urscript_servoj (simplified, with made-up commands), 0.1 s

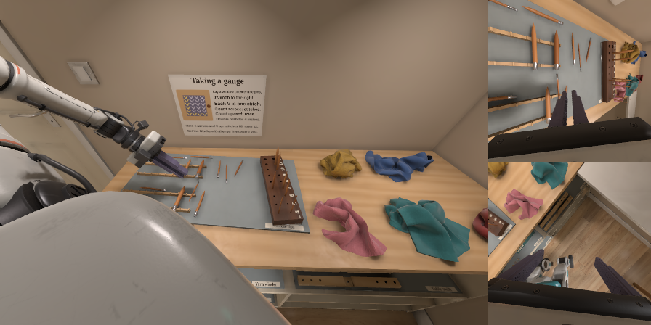R joints 6 114 34 134 -50 92 -109, 274 -280 331, 15 4 -99, -29 -95 -8, 128. L joints 13 123 -69 101 6 47 -29, 295 516 117, 44 -45 -78, 59 -51 63, 12. Torso joints 388. Base. Head 42 41. Camera 132 57 545, 56 51 -66, 67 -74 0
right: servoj([0.1100, 1.9916, 0.5901, 2.3458, -0.8728, 1.5973, -1.9035])
right: rq_move(0)
left: servoj([0.2219, 2.1448, -1.2107, 1.7613, 0.1037, 0.8173, -0.4974])
left: rq_move(231)
set_torso([0.388])
set_base([0.000, 0.000, 0.0000])
set_head([0.7397, 0.7193])

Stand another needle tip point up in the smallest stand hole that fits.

right: servoj([0.1094, 1.9910, 0.5890, 2.3478, -0.8747, 1.5962, -1.9025])
left: servoj([0.1597, 2.1192, -1.2479, 1.6355, 0.1579, 0.9406, -0.4403])
set_base([0.000, 0.000, 0.0001])
set_head([0.7377, 0.7196])
